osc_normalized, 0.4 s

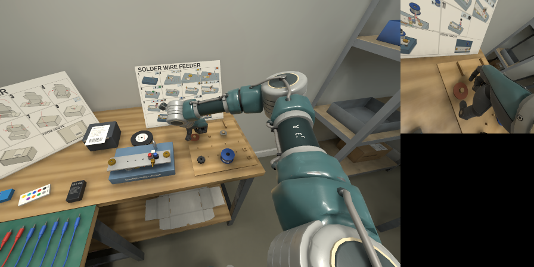R 582 -294 37, 0 0 -100, 33 -94 0, 37, tips 15 11 112, 15 82 114, 7 43 74, -10 40 66, -21 39 59. Base. Head -31 44. Camera 124 -46 553, 61 -37 -70, -52 -86 0

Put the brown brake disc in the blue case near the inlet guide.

[0.006, 0.002, -0.072, 0.001, 0.001, -0.014, 0.22, 0.000, 0.000, 0.000, 0.000, 0.000, 0.000, 0.000, 0.000, 0.000, 0.000, 0.000, 0.000, 0.000, 0.000, 0.000, 0.000, 0.000, 0.000, 0.000, 0.000]
